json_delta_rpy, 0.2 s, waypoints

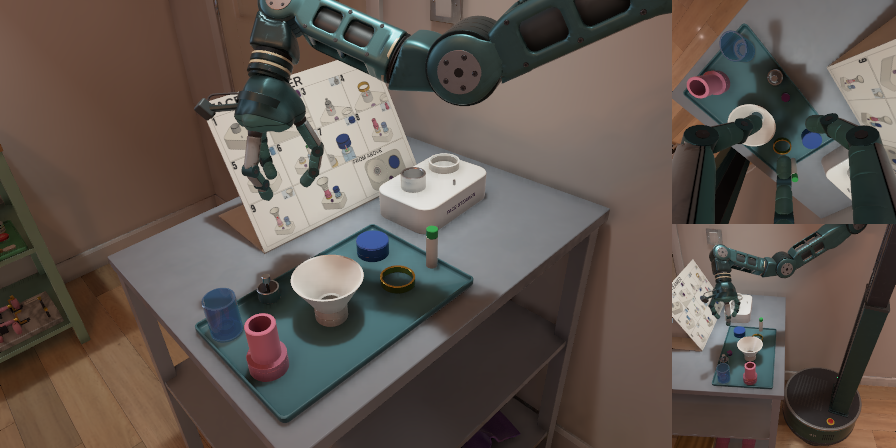R 474 394 218, 0 0 -100, 58 -81 0, 56, tips 0 -37 152, 31 18 152, -31 18 152. Base. Camera -226 585 601, 78 -30 -55, -41 -91 -9

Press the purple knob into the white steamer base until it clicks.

{"arm": {"position": {"x": 0.0, "y": 0.1, "z": -20.1}, "rotation": {"roll": -0.1, "pitch": -0.4, "yaw": -1.0}, "thumb": {"thumb_x": 0.0, "thumb_y": -0.5, "thumb_z": -0.3}, "index": {"index_x": 0.2, "index_y": 0.3, "index_z": -0.5}, "middle": {"middle_x": -0.4, "middle_y": 0.4, "middle_z": -0.5}}, "base": {"forward": 0.5, "left": 0.0, "turn_left": 0.0}}
